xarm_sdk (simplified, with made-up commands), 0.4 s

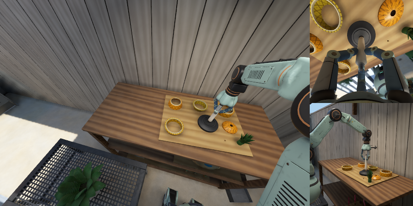R 527 23 170, 0 0 -100, -85 -53 0, 18, tips 0 -17 144, 14 9 144, -14 9 144. Base. Camera 44 238 672, 61 24 -76, 37 -93 0
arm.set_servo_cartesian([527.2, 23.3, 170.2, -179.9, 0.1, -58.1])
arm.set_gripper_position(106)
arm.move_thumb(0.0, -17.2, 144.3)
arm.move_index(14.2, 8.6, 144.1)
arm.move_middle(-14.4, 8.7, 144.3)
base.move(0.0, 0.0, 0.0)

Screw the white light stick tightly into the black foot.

arm.set_servo_cartesian([527.1, 23.4, 172.1, -179.9, 0.2, -75.4])
arm.set_gripper_position(17)
arm.move_thumb(0.0, -1.9, 136.0)
arm.move_index(-7.3, -1.7, 130.2)
arm.move_middle(5.1, -4.7, 130.3)
base.move(0.0, -0.3, 0.0)
